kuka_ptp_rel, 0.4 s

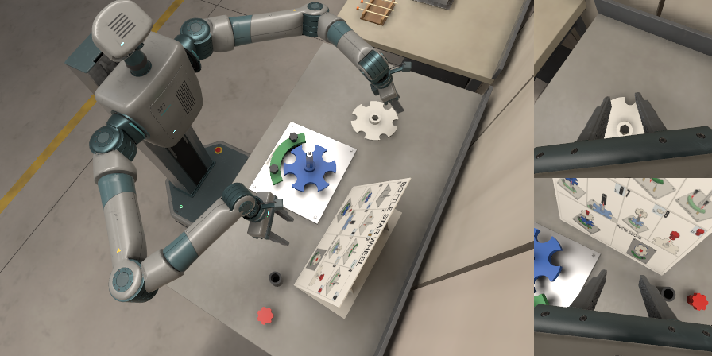R joints 91 46 -82 116 -107 82 54, 646 -188 159, 41 12 -90, 29 -96 0, 66. L joints 78 47 -68 86 -127 91 68, 776 432 122, 40 27 -87, 57 -82 1, 49. Torso joints 644. Base. Camera 834 -398 1204, -29 30 -91, 87 49 -12

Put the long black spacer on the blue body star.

R: PTP_REL {A1 -3.22, A2 7.74, A3 0.63, A4 -2.77, A5 -2.41, A6 -3.56, A7 -4.16}
L: PTP_REL {A1 0.01, A2 -0.02, A3 -0.01, A4 -0.05, A5 0.01, A6 -0.01, A7 -0.03}
